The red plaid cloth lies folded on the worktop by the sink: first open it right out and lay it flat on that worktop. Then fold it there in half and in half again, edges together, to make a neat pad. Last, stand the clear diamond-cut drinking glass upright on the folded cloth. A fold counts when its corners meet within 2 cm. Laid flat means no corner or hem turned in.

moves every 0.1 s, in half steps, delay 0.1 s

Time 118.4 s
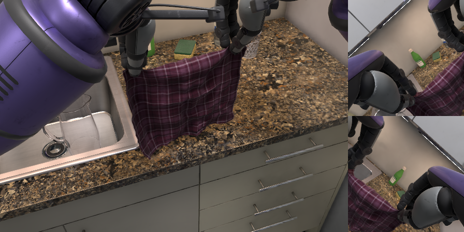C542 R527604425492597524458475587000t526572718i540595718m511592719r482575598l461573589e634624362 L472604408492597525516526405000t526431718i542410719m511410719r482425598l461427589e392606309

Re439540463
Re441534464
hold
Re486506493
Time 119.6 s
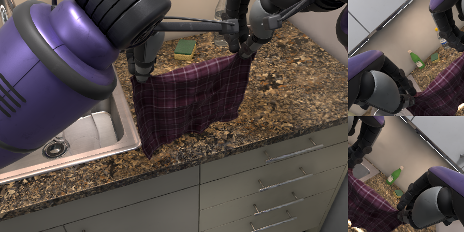C542 R533605419492595529459470586000t526572718i540595718m511592719r482575598l461573589e634633356 L477605402492596528516529406000t526431718i542410719m511410719r482425598l461427589e394609309

R542508456500498500500e555508490 L540508455503500503500
R543514458500500500500 L542514456501502503500
R540522461500500500500 L540522459501502503500
R529536474 L531536473e508520495
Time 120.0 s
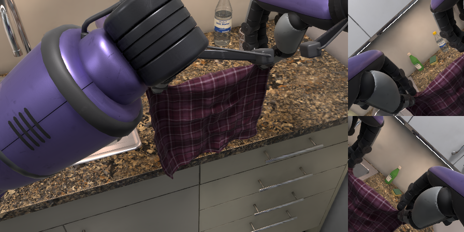C542 R542606411490594533459466585000t526572718i540595718m511592719r482575598l461573589e648634354 L486606393491594533515534407000t526431718i542410719m511410719r482425598l461427589e398611311

R516548491 L519548490e499522485
R506556506 L508554507e492526476
R501556520499500497500 L499556519498500499500e486526469
R494550534 L492552533502500501500
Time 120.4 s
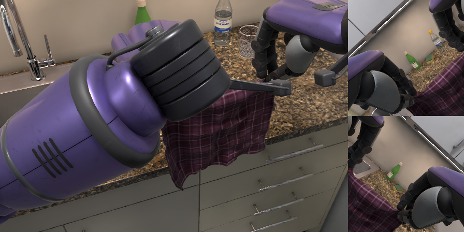C542 R546616408490594533459466585000t526572718i540595718m511592719r482575598l461573589e656640347 L490615391490594533515534407000t526431718i542410719m511410719r482425598l461427589e400616309

R487546548504500501500 L485546548
R481544557 L482546555504502499500
R481544559506500502500 L479544558
R483540558507500505500 L479542556507500498500e479510475
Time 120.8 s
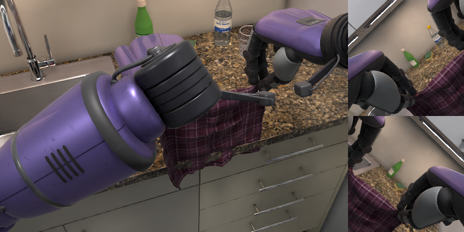C542 R543627418491594533459466585000t526572718i540595718m511592719r482575598l461573589e659643343 L487626401488594533514535407000t526431718i542410719m511410719r482425598l461427589e397619304

R484540556507500505500 L479540556509500499500
R483542558509500505500 L479540556
R481542559e505508491 L479542558509500499500
R483540558509500505500e502506494 L479542558509500499500
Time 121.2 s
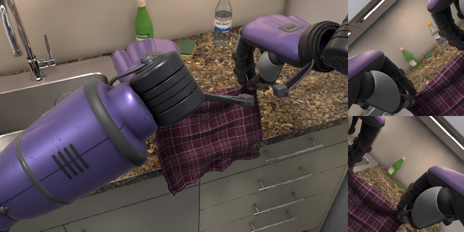C542 R539636431490593535459464584000t526572718i540595718m511592719r482575598l461573589e659644342 L483636414488593535514537408000t526431718i542410719m511410719r482425598l461427589e395620301

R483538558509500505500e497506497 L479540558509502499500
R481538559 L479538558509502499500
R480536561507500505500 L478536560509500499500e503506497
R479532563509500505500 L477534562e509504503
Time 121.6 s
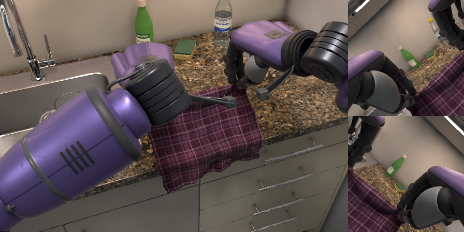C542 R535645445489592537459462583000t526572718i540595718m511592719r482575598l461573589e658644342 L479645427487592538513539409000t526431718i542410719m511410719r482425598l461427589e394622299

R481530563 L477530562508500501500e512504507
R481528563507500505500 L479528563e516504510
R479528565507500505500 L479528565509500499500e517504512
R479528565 L477528564
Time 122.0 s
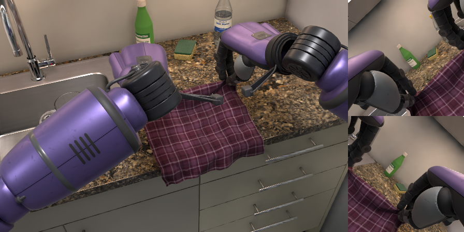C542 R531653459489591539459460582000t526572718i540595718m511592719r482575598l461573589e653643344 L474652441486591539513541410000t526431718i542410719m511410719r482425598l461427589e396622301

R479526565509500503500 L479528563
R481526563 L479524565508500501500
R479526563 L479526565e529500521
R480526565509502505500 L479528565509500499500e529498521
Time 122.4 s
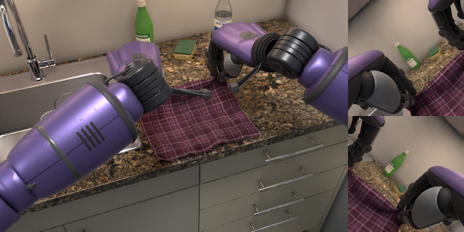C542 R526660474488590541459458581000t526572718i540595718m511592719r482575598l461573589e647641348 L469659456486590541513542410000t526431718i542410719m511410719r482425598l461427589e400622304

R481524559 L478524560509500499500
R488514534 L485514535
L497500509
R501492496
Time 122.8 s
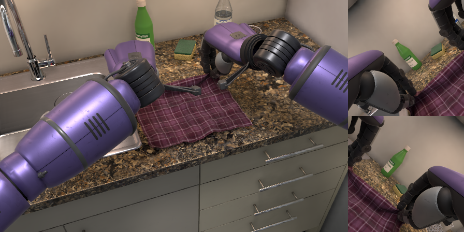C542 R522666486488590542460457581000t526572718i540595718m511592719r482575598l461573589e640638350 L465665469486590542513544411000t526431718i542410719m511410719r482425598l461427589e403621308

hold
R500498500504500501500
R500500500
hold
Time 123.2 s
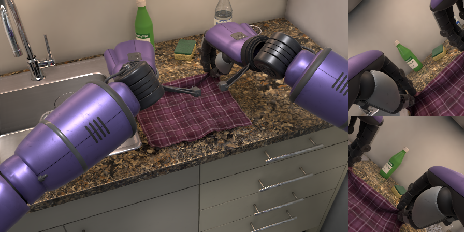C542 R522665486487589544460454580000t526572718i540595718m511592719r482575598l461573589e640639349 L465664468486589544513546412000t526431718i542410719m511410719r482425598l461427589e403622307

hold
hold
hold
R499508504 L499508504
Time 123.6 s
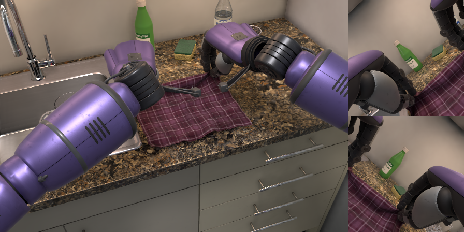C542 R522665486487588545460454579000t526572718i540595718m511592719r482575598l461573589e641640349 L465664468486588544513546412000t526431718i542410719m511410719r482425598l461427589e403622307

R497514508498500499500 L497514508
R498518512 L494520511498500499500
R497518514 L493520512
R498518510500500500500 L494516511
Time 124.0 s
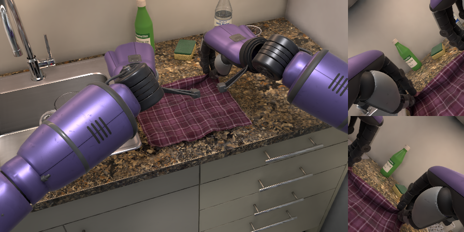C542 R522668488487589544460455580000t526572718i540595718m511592719r482575598l461573589e639639350 L465668470486589544513545412000t526431718i542410719m511410719r482425598l461427589e405622307

R499516508 L495514507
R501510504500500500500 L497508503500500500500
R502504501
hold
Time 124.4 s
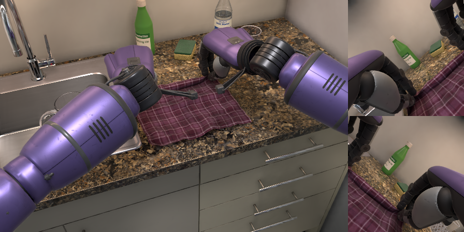C542 R521672490487589543460456580000t526572718i540595718m511592719r482575598l461573589e637638350 L464671472487589543513544411000t526431718i542410719m511410719r482425598l461427589e406623308

hold
hold
hold
R500500500 L498500499
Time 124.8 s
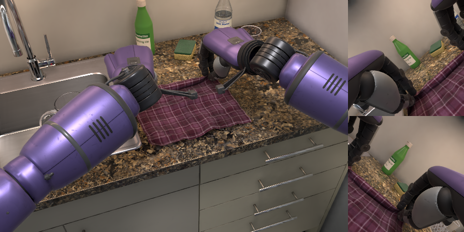C542 R521671490487589543460455580000t526572718i540595718m511592719r482575598l461573589e637638350 L464671472487589543513545411000t526431718i542410719m511410719r482425598l461427589e406623308

R498500499 L496500501
R498498499
hold
hold
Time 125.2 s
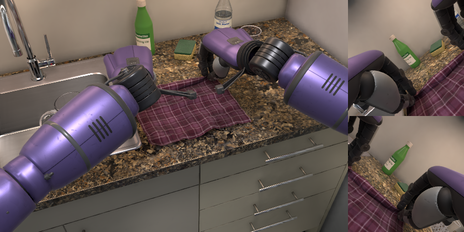C542 R521672491487589543460455580000t526572718i540595718m511592719r482575598l461573589e637638350 L463672473487589543513544411000t526431718i542410719m511410719r482425598l461427589e406623308

L501498498
R499498502t501512495i500501499m500496497r500500501l501499502e485480518 L499498502t502486495i498504498m499503497r500500501l501501502
R499498508498500499500t500489499i501517501m500516500r500498507l501500505e481476523 L495498507498500499500t501509499i500484501m500483500r500501503l502504505
R500496511t501472501i501530502m500527500r500496514l502496511 L495496509t500532500i500467501m500468501r500503509l502505509
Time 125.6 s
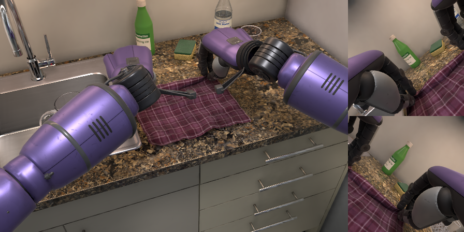C542 R521672491487589543460455580000t527573717i541597718m511594719r482574599l461573590e637638351 L463672474487589543513544411000t526430718i542409720m511409719r482425599l462428590e406623308

R497496509496500501500t500462502i501533501m500533501r500498509l501497508 L497496509498500499500t500534501i500467500m500461501r500504514l501502508
R495494509496500501500t500475501m500524500 L497494509498500499500t500527501i498481499m500475500l501501506
R498502512496500499500t499472501m500514500r500500504l500500503 L494502511496500499500t499526501i499487499r500501507l501500503e520480527
R496506516496500499500t499476500 L492506516494500498500t499524501m500497500l501500503e522480527
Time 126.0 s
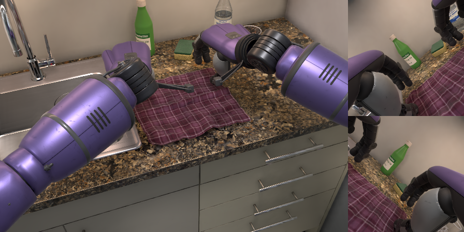C542 R520670494487591541460458581060t527544717i542632719m511630719r482571610l462569599e635635354 L462670476487590541514542410059t527457717i541374719m511368719r483429613l463432600e407621310

R498508518496500499500t498476500r500500504l501500503 L490508516t499521500l501500503e525486526
R499512515496500499500t498480500r500499503l501500502 L491510514496500499500t499518500l500500503
R501512515497500497500t498483501r500499502l501499502 L489510513498500499500t499516500
R500512517t497485501 L488512515498500499500
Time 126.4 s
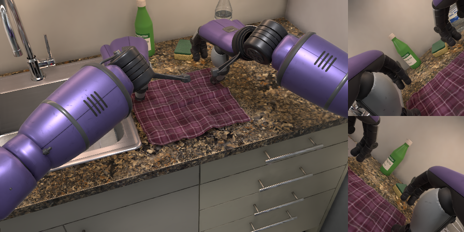C542 R519670498488592537459461583077t528529716i542633719m511633719r483570616l462569603e632630358 L461669480489592537514538409078t528471717i541367719m511367719r483429615l462432603e408616314

R502512518499500497500t496488501 L488512515497500501500t497510501
R502514518498500499500t494492501 L488510517499500502500t496507501
R503508520501500498500t494495501 L486506516500500500500t495503501
R506490519499500497500t493499501 L484488513498500499500t495499501
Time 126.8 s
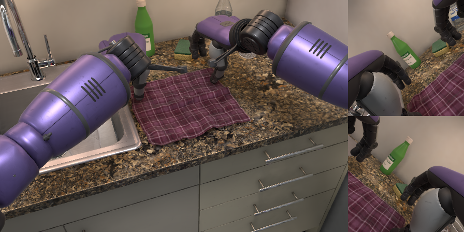C542 R518669501489594532459466585087t528520717i542633719m511633719r483570616l463568604e628625361 L460669483490594533514534407087t528480717i541367719m511367719r483429615l462432604e410613317

R506466513494500498500t495503500 L484464509496500501500t496496500
R510444497492500497500t499507500 L494442494492500497500t499493500
R511438474489498496500t503509500 L504436472487500495500t502492500e506458525
R517452449483498494500t503508500 L513450447482500496500t502494500e501464520
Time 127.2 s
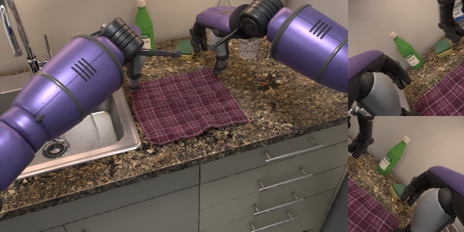C542 R520662503492596527459472587083t523524718i542633719m511633719r483570616l463568604e627619365 L457662483492596527515528405082t524475718i541367719m511367719r483429615l462432604e409608320

R520472433477500492500 L522472434479500494500t502496500e503476514
R523494425476500491500 L527494425475500493500e507488511
R524506422474500490500t501501500 L526506422473500492500e509492510
R526514422474500490500 L527514420473502492500
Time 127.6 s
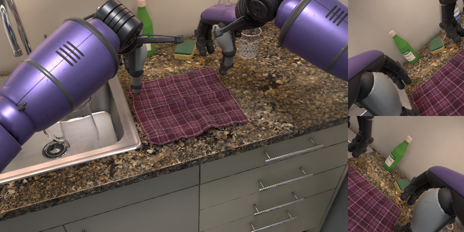C542 R525658488496599514458486589076t526530718i542633719m511633719r483570616l463568604e631618366 L462657468497599514517514402077t526470718i541367719m511367719r483429615l462432604e404604319

R522514429476498491500 L524516428475502493500
R513510454481498493500 L515510454
R504504482 L506502483490500498500
hold
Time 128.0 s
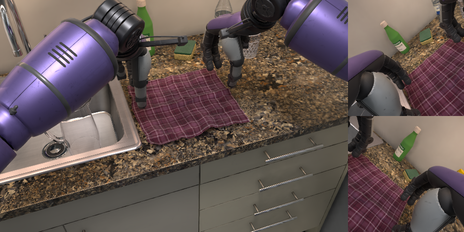C542 R529660475500600503457498590076t526531718i542633719m511633719r483570616l463568604e634620365 L466660456500600503517503401076t526470718i541367719m511367719r483429615l462432604e402605317

hold
L501498496
hold
R500494494e484484509 L500496494
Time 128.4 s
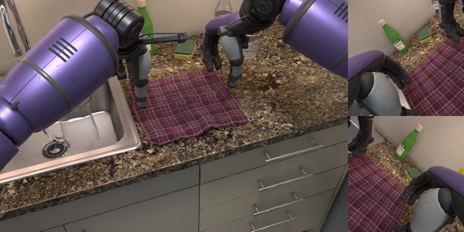C542 R529661475501600500457500590076t526531718i542633719m511633719r483570616l463568604e633618366 L466660456501600500517500401076t526469718i541367719m511367719r483429615l462432604e403604318

L500496494
R501496496
hold
L501498498
hold
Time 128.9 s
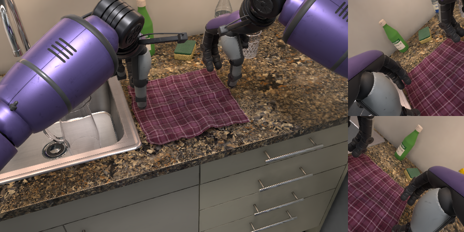C542 R529660475501600500457500590076t526531718i542633719m511633719r483570616l463568604e634618366 L466660455501600500517500401076t526469718i541367719m511367719r483429615l462432604e403604318

R500514494498502499500 L502514494
R497546486496504499500 L502546488498496499500
R495566483498506499500 L503566486496494501500
R496556488500504500500 L502558490
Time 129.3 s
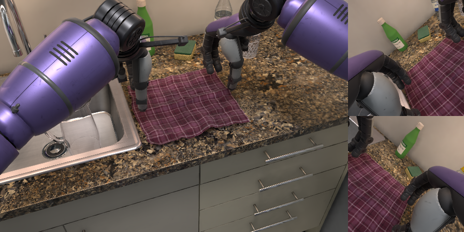C542 R529664474501600499458502591076t526531718i542633719m511633719r483570616l463568604e633619365 L466663454501600499517499402076t526469718i541367719m511367719r483429615l462432604e403606318

R500536494 L504536495500498500500
R501522496 L504522495e519506507
R499518496 L502518494
L499510497
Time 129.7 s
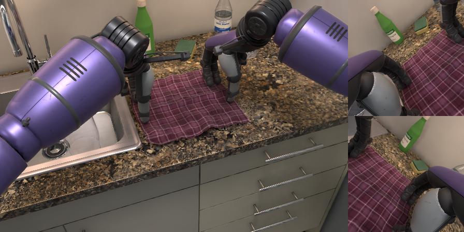C542 R528674473501600498460502592076t526531718i542633719m511633719r483570616l463568604e633623362 L466674453501600498520498402076t526469718i541367719m511367719r483429615l462432604e405610316

R501508496
Ri500501501
hold
Rt500505500i500496501m500496501 Lt500495500i500504501m500504501
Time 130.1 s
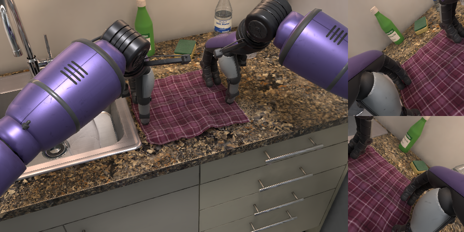C542 R528674473501600500460501592075t526531718i542632719m511632719r483570616l463568604e633624362 L466674453501600499520499402076t526469718i541367719m511368719r483429615l462432604e405610316

Ri500495500 Li500504500m500504500
Rt500505500i500494500m500495500 Lt500495500i500505500m500505500
Rt500505500i500494500m500495500 Lt500496500i500506500m500505500
Ri500494500m500495500 Lt500496500m500505500
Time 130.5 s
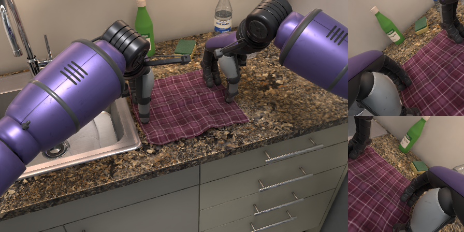C542 R528674473500600500460500592066t526535718i542628720m511628719r483570616l463568604e633624362 L466674454501600499520499402067t526465718i541371719m511372719r483429615l462432604e405610316

Rt500505500i500494500m500495500 Lt500496500i500505500m500505500
Rt500505500i500494500m500495500 Lt500495500i500506500m500505500
Rt500505500i500494500m500495500 Lt500495500m500505500
Rt500505500i500494500m500495500 Lt500495500i500505500m500505500
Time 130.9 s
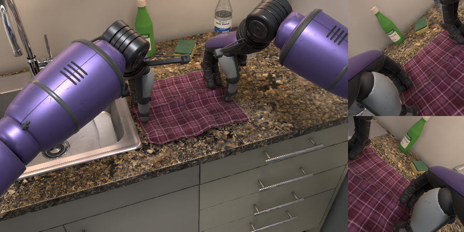C542 R528674473500600500460500592054t526541718i542621720m511622719r483570616l463568604e633624362 L466674454501600499520499402056t527460718i541377720m511378719r483429615l462432604e405610316

Rt500505500i500494500m500495500 Lt500495500i500506500m500505500
Rt500505500i500494500m500495500 L501506496t499495500m500505500
Rt500506500i500494500m500495500 Lt499495500i500505500m500505500
Rt500506500i500494500m500495500 Lt500494500i500505500m500505500
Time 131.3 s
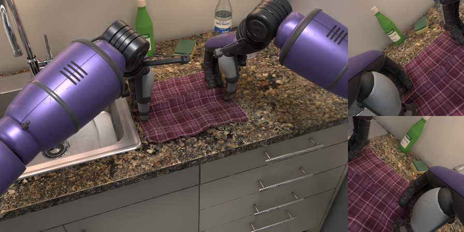C542 R528674473500600499460501592041t527547718i542614720m511615719r483570616l463568604e633624362 L466674454501600499520499402043t527454718i542384720m511385719r483429615l462432604e405610316

Rt500506500i500494500m500495500 Lt500494500i500505500m500505500
Rt500506500i500494500m500495500 Lt500494500i500505500m500505500
Rt500506499i500494500m500495500 Lt500494500i500505500m500505500
Rt499506499i500494500m500495500 Lt500494499i500505500m500505500
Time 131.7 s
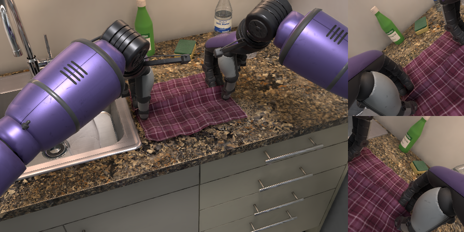C542 R528674473500600499460501592027t527554718i542606720m511608719r483570616l463568604e633624362 L466674454501600499520499402030t526446718i542390719m511391719r483429615l462432604e405610316

Rt499505500i500494500m500495500 Lt500494499i500505500m500505500
Ri500494500m500495500 Lt500495500i500505500m500505500
Rt500504500i500494500m500495500 Li500505500m500505500
Rt500506500i500494500m500495500 Lt500496500i500505500m500505500
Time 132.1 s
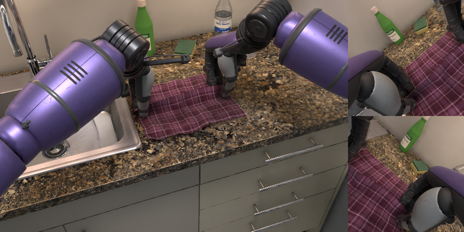C542 R528674473500600499460501592013t526560718i542598720m511602719r483570616l463568604e633624362 L466674454501600499520499402016t526439717i542397719m511398719r483429615l462432604e405610316

Rt500506500i500494500m500495500 Lt500495500i500505500m500505500
Rt500505500i499494500m500495500 Lt500495500i500505500m500505500
Rt500506500i499495500m500495500 Lt500495500i500505500m500505500
Rt500506500m500495500 Lt500495500i500505500m500505500
